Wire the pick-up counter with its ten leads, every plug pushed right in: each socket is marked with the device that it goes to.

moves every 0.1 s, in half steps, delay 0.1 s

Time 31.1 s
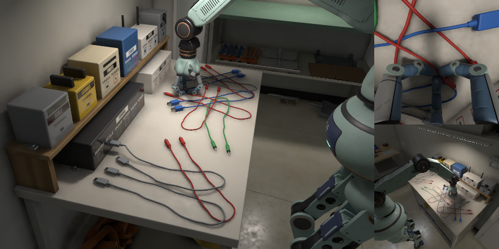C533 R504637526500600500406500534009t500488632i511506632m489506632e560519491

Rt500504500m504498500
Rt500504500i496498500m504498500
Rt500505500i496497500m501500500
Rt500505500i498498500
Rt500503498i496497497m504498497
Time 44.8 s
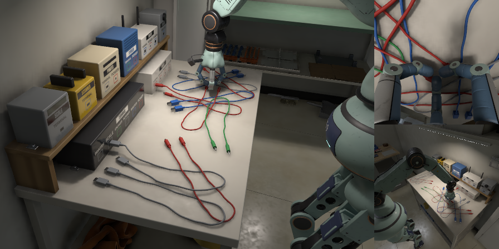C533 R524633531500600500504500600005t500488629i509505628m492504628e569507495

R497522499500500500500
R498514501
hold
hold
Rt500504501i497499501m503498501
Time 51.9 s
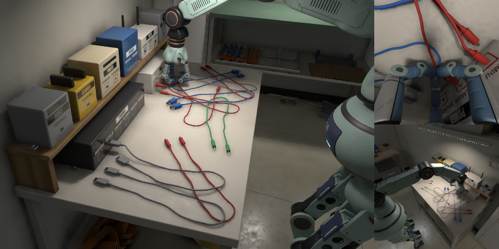C533 R492632541496600501403496524000t500492633i507504633m493502633e559532497

Rt500518484i476487475m525488475
Rt500521482i474486471m527487471
Rt500523478i472484465m530485465
R498498501501502502500
R496496499501504504500t500523478
R495494498501506504500i472484465
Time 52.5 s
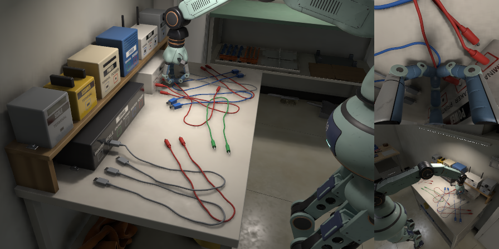C533 R491632541495600501403495525000t500492633i506503633m493501632e559531497

R495494498
R492496501501502502500
R488498502
R486498503
R484498502
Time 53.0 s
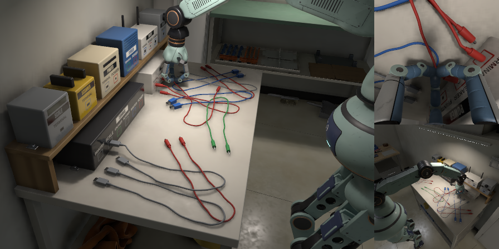C533 R491631541493600502404493527000t500492633i506503633m493501632e559531496

R482498502
R481500505
R479500506i472485464
R476502504m530487464
R482504502t500525477
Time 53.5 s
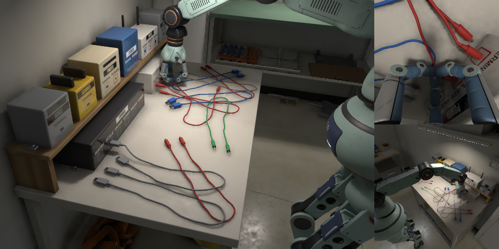C533 R489631541494600502404494527000t500491633i506502633m493500633e558534497

R482502502t500525477
R484498502
R483492500
R489494500
R496498501
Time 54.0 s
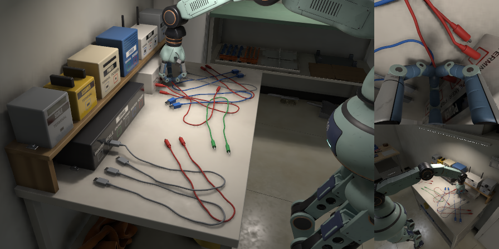C533 R488631541494600502404493527000t500490633i506501633m493499633e558534496

R498498501
R502498499
hold
hold
Ri471485464
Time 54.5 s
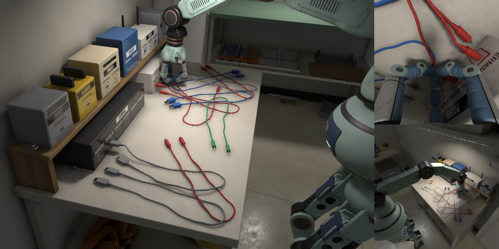C533 R489631541493600502404493527000t500491633i506502633m493500633e559532496

hold
Ri472485465m530486465
Rt500517484i478489475m523490475
Rt500502494i495498491m506500492
Rt500491499i509506499m492508499
Rt500489500i511508500m490510500
Rt500489502i511508502m489510502
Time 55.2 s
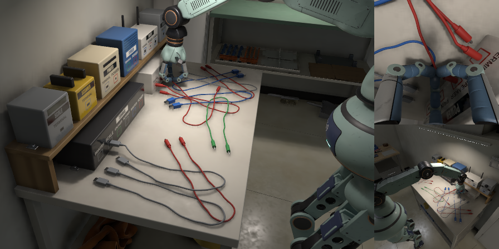C533 R489631541493600502404493527012t500485632i512506631m489506631e559532496

Rt500496501i506504501m494504502
Ri501501500
Rm501500500
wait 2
R506494498
R512486498m500499500
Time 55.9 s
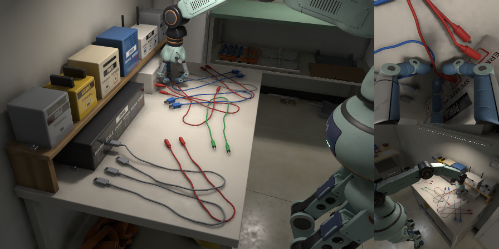C533 R489631541493600502404493527023t500481633i517510632m483510633e559531496

R518468496
R525456493
R535446491
R543446491
R535458491
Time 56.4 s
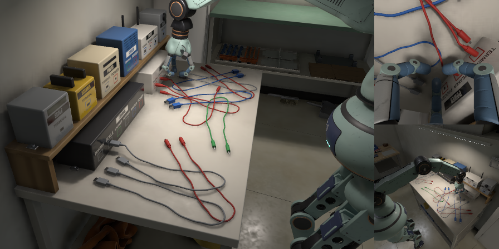C533 R496620539493600502404492527023t500481633i517510632m483509633e564515494

R521474494
hold
hold
hold
hold
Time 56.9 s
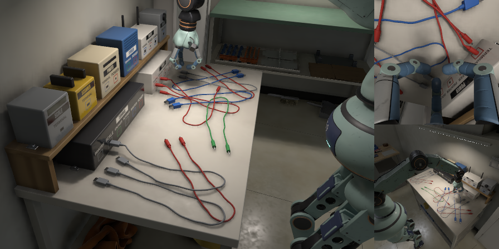C533 R500616538493600502404493527023t500481633i517510632m483509633e566511493

Rt500504504i492495503m508496503
Rt500516504i511506508m489507508
Rt500522496i515508508m485509508
Rt500528482i519511507m481511507
Rt500527478i514508506m486508506
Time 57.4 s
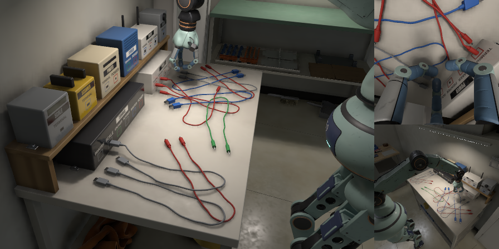C533 R500616538493600502404493527029t500503630i528516641m472516641e566511493

Rt500523476i510506505m490506505
Rt500516481i507504503m493504503
Rt500509488i504502502
hold
hold
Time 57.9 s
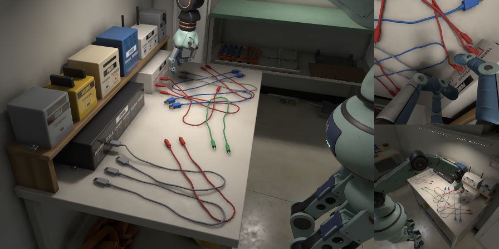C533 R500616538493600502404493527063t500528603i539522647m461523646e566511493

Ri484491501m515491501
Ri484491500
Ri484491500m515491500
Rm508495499
hold
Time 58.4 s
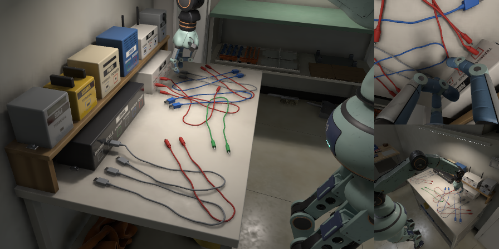C533 R500616538493600502404493527038t500528602i523513647m477513647e566511493

hold
hold
hold
hold
R497500492496492501500
R495500481493480505500
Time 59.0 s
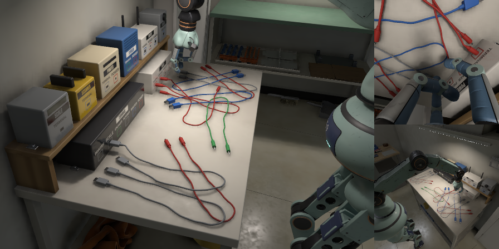C533 R500616537493600501403493525036t500528603i521512647m478512646e566511493

R491502465493460511500
R487502452491446516500
R484504444490438519500
R481506441493436522500
R481506441496438525500
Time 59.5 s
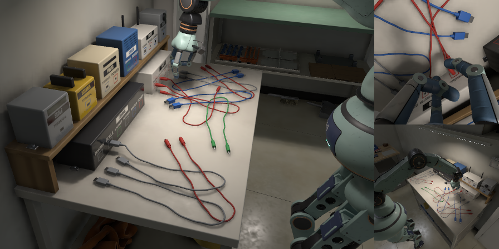C533 R495617524481597487405478478036t500528602i521512647m478512646e567507491

R484508444499442526500
R488522455501454521500
R491534469501470515500
R496534482501484508500
R500526494
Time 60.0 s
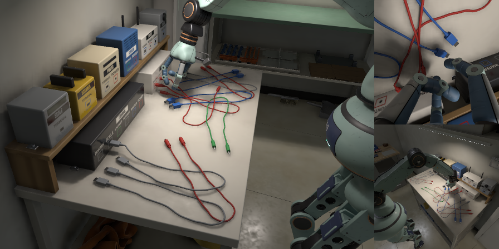C533 R492623513471593479424464446036t500528602i521512647m478512646e566508490

R500516500
hold
hold
hold
R504516492500494500500
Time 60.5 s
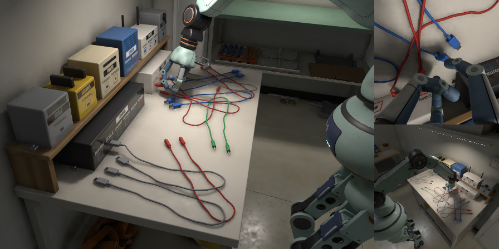C533 R492625513471593479424464446036t500528602i521512647m478512646e565510490

R506532487500490500500
R505538490500492500500
R502536493500494500500
R503530497
R502518499
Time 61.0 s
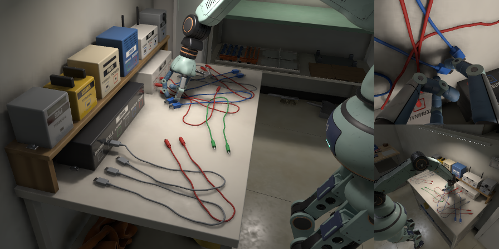C533 R493634511473593477428464441036t500528603i521512647m478512646e563515491

hold
Rm501500500
Ri501499500
Rm502499501
R499506498500500500500m503498501
R502500499
R504494499500498500500
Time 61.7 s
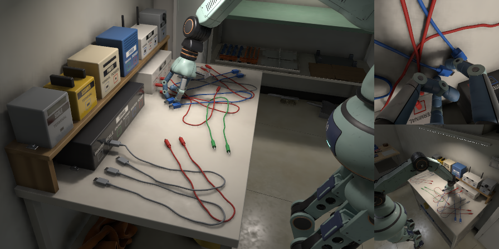C533 R493634511472593477428464441036t500528603i522513647m479512647e563515491

R502494499i500501500m502498500
Ri500501500
hold
hold
Ri496497501m504498501
hold
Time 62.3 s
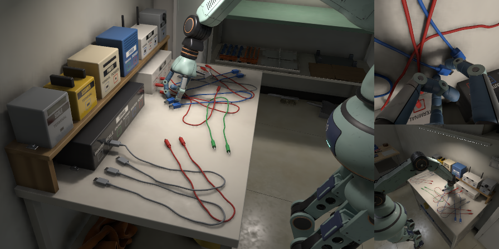C533 R493633511472593477428464440034t500528602i522513647m481511647e563514491

Rm504498501
Ri496497501m505498500
Ri496498501m505497500
Ri496498501m506497499
Ri496498500m507496498
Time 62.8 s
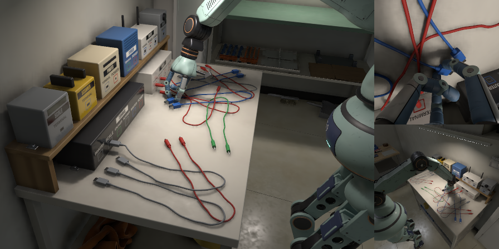C533 R493633511472593477428464440027t500528602i517510649m486508649e563514491

Ri495498500m508496497
Ri494498499
hold
Rm506499498
hold
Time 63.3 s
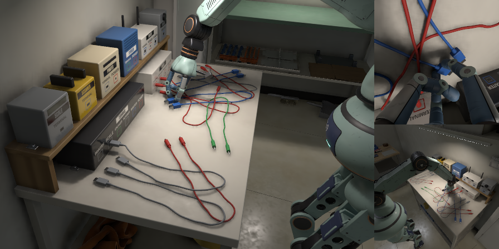C533 R493632511472593477429464440025t500528603i517509650m488506649e563514491

hold
R503496501
R505488502
R508472505
R511462507m506500498
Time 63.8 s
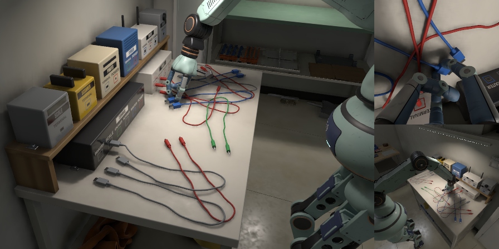C533 R494631511472593477428464440025t500528603i517508650m488506649e564511491

R508464505i494498498
R506476504499500498500
R503486503
hold
hold
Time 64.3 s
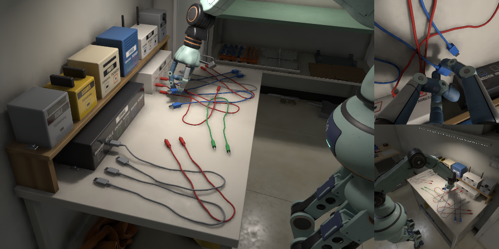C533 R496624512472593477428464440025t500528602i517508650m488506649e567507491

hold
Ri483492491m514494491
Ri482492490
Ri483493491
Ri484497493m513499494
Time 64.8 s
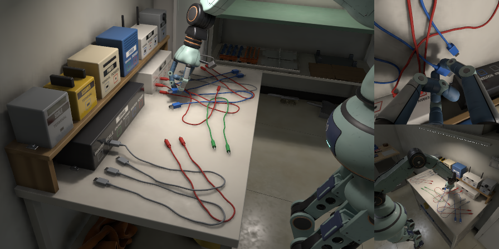C533 R496624512473593477428464440022t500528602i516504648m488502647e567507491

Rm514501494
hold
hold
hold
hold
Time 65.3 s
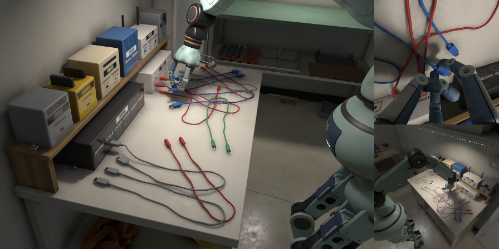C533 R496624512472593477428464440022t500528602i515504648m488502647e567507491

R499488504502504499500
R495476510501514497500
R490458521502530493500
R486444533503546490500
R484438538504556492500
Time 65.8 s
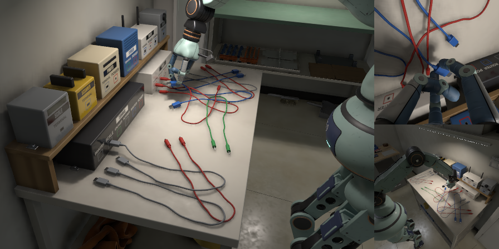C533 R494615517473595484416468457022t500528603i515504648m488502647e569503489

R483434542504562494500
R481438541506562498500
R476442541504560501500
R464460535503544501500
R453478528501526502500
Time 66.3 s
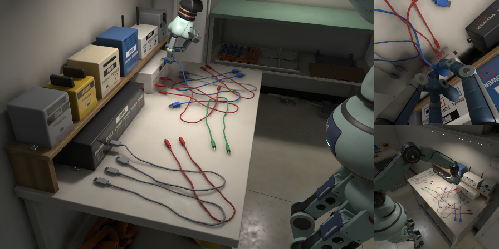C533 R488600528471596502404471504022t500528602i515504648m488502647e570499486

R446494522501512502500
R444502516
R458506509
R474504505
R488500502
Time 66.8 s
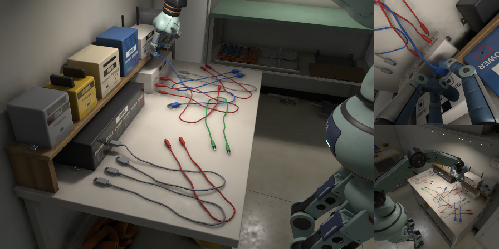C533 R476600532470595504405470509022t500528603i515504648m488502647e564509488

hold
hold
hold
hold
R503498514498502501500
R505498526497504499500
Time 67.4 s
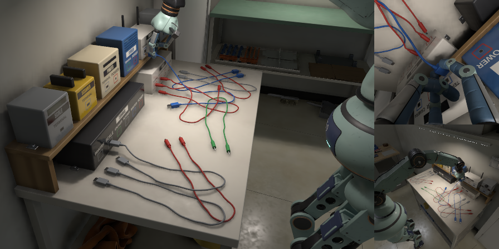C533 R476599533470595504405470509022t500528602i515504648m488502647e564510489

R503498526497504499500
R501500519
R498498511498500501500
R499500504
hold
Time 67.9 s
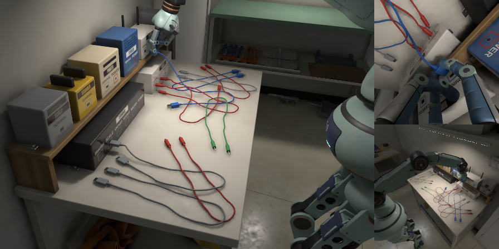C533 R476599538470595502405470512022t500528603i515504648m488502647e564513492

hold
R496500499
R492500501502500499500
R492500503
R492498503
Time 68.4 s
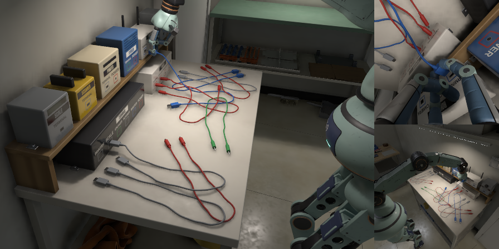C533 R475599538471596503405471511022t500528602i515504648m488502647e563514492

R494500502
R494500502
R492500503
R490500502
R482500504
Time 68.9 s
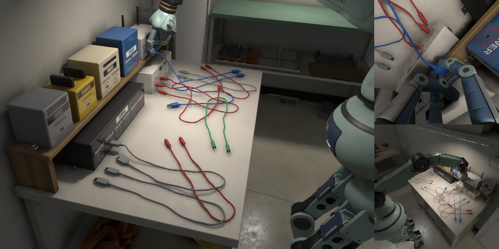C533 R474599538471596503405471511021t500528603i516502648m488500646e562516492

R475500507
R473502508
R475502507
R479500506t500501498
R481500505500500500500t500502494
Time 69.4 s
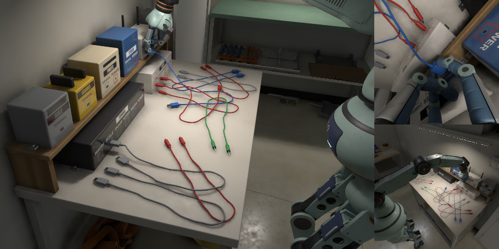C533 R470599539470595503405470511020t500526602i516499647m488498645e560522493

R489502504t500503490
R496500501t500504488
R500502500t500504491
Rt500501503
hold
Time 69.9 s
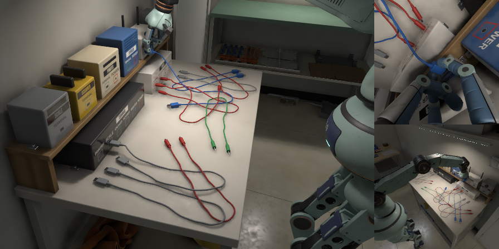C533 R470599539470595503405470511022t500530591i516500647m489498645e561521493

hold
Rt500499507i512507500m489506499
Rt500499506i511506498
Rt500499506i511505498m489506499
R496500501t500497505i508503500m491508498
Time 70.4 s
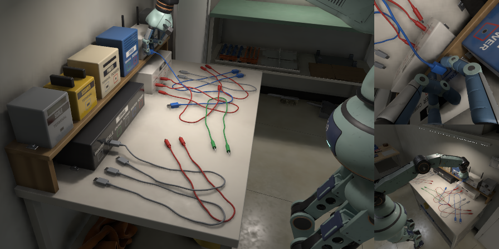C533 R471599539470595503405470511033t500529599i525505646m482499643e561520493

Rt500495504i501500502m491511499
Rt500494502i498499502m490515501
Rt500498501i496498501m486521505
R493500505t500503501m486525507
Rt500504501m490525506
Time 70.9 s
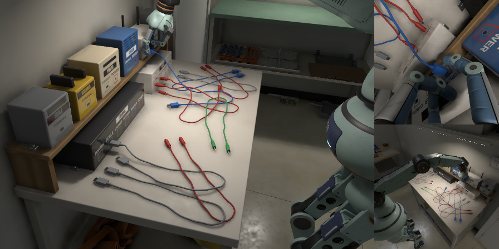C533 R471600539470595504406469513036t500525603i525505648m473506644e561519492

Rt500503500m494523505
Rt500502499m497521504
Rm500518504
R491498503499496498500m502516502
R499500498500504500500m504514500
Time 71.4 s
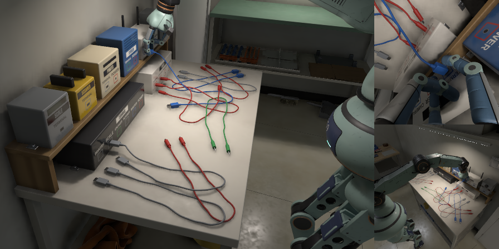C533 R471599539470595503406470513037t500529602i524505648m475507648e561520493

R511502494501512502500m504513498
R518502491501516504500m503508496
R523502492503516503500m500497495
R517500494503510501500i499503500m498491498
R506500498500504500500i498505499m499494501
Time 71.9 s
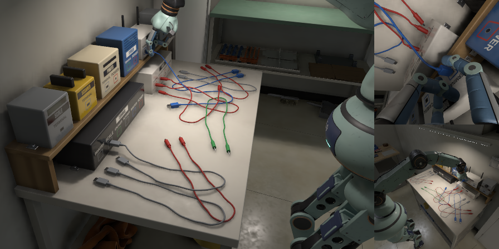C533 R475600538468594509409467525036t500529602i524505648m478513643e564510490

Ri498506499m500498503
Rm501501502
Ri490498500m511496502
Ri487495500m511495501
Rm512494500
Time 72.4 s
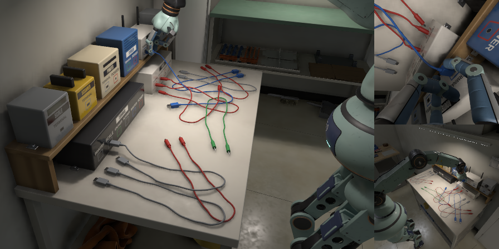C533 R475600538468594509409467525028t500529602i516509648m484509647e564510490

Ri489494498
Ri484492495m510496498
Ri483493494m514495496
Rm516496495
Rm515498494
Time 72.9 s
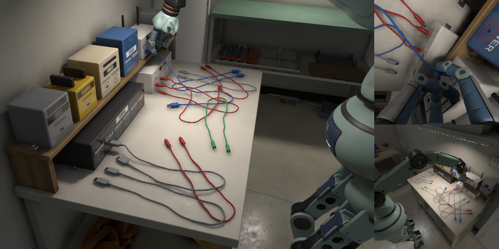C533 R475600538468594509409467525015t500529602i509502647m491503648e564510490

Ri488498495m515500493
Rm514501492
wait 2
R500500500
hold
R494500500
R487500500
R483500500
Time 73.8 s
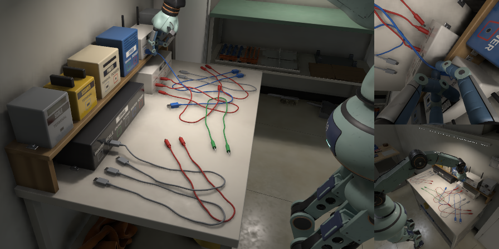C533 R475600538469595509409467526015t500529602i508500647m492502646e564511490

R482500502
R480500503m500507501
R478502504m501514502
R476502504m502522504
R477502506m500523505
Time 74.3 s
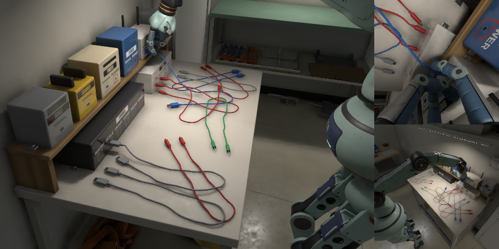C533 R473600538469595509409468526018t500529602i506492645m489495644e562515490

R479502506m497525506
R481502505m494527507
R492502503
R504502501
R511502500
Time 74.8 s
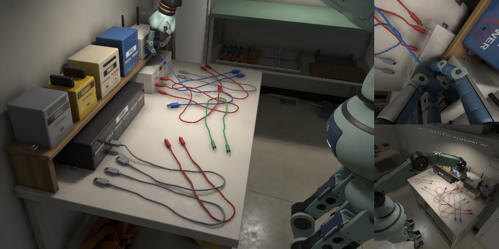C533 R474600537469595509409468526016t500529602i505496646m487499646e563513490

R510502503m506508500
R506500504m510509498
Rm513509497
Rm516509495
Rm517509494
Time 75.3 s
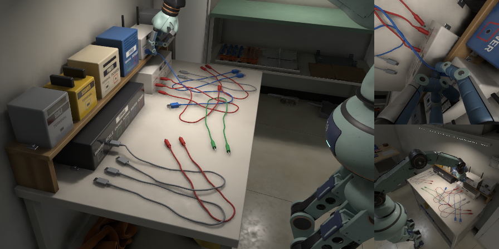C533 R475600538469595509409467526016t500529602i507502648m490505647e564510490

Ri506504500m501511498
R496500501i511506499m494514498
Ri511506499m493512498
Ri510507498m489511500
Ri510507500m482512504
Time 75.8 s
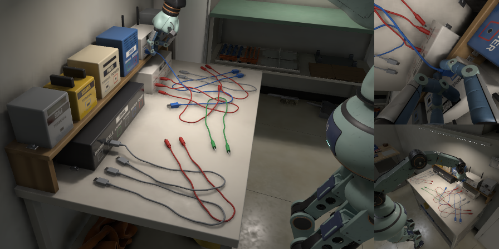C533 R475600538468594509409467526030t500529602i518508646m485515644e564510490

Ri504503501m487502504
Ri500501501m497496502
Rm505493500
Ri497500500
Rm504497499
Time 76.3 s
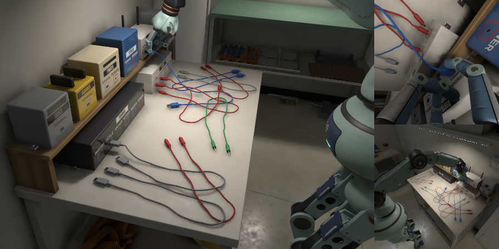C533 R475600538468594509409467525036t500529602i521511647m478513647e564510490

hold
hold
R505500496
R509498495
hold
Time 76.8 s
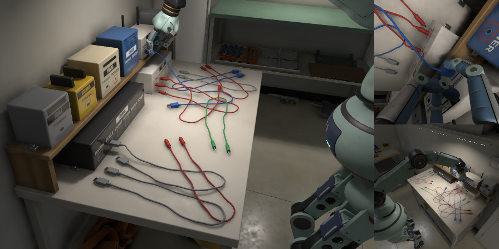C533 R476600537468594509409467525034t500529602i520511647m480512647e565509489

R502500499
hold
hold
Ri492495500m509495500
Ri487493499m512493500
Ri487492498m513493499
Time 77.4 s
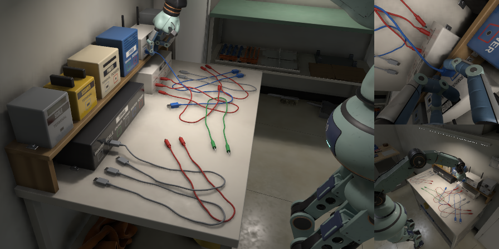C533 R476600537468594509409467525029t500529602i517510647m483510647e565509489

Ri491495498m509495498
hold
Ri494497498m508496497
Ri491496497m512494495
Ri489495495m515493493
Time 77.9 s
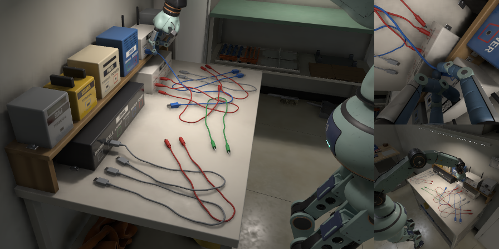C533 R476600537468594509409467525016t500529602i508504647m491505647e565509489

Ri487495494m517492491
Ri485496492m518492489
Ri482496489m519492486
hold
hold
R498502501
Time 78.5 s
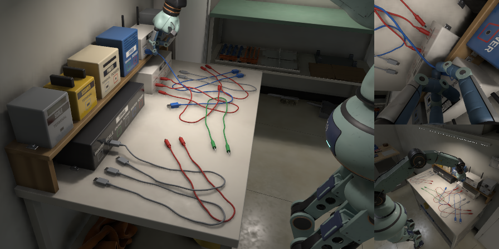C533 R476600537468594509409467525011t500529602i507502646m495500644e565509489

R492502501
R488502502i497502499m499505502
R486502503i496506499m499510504
R484502504i493510499m498517505
R481504505i491513498m499523505
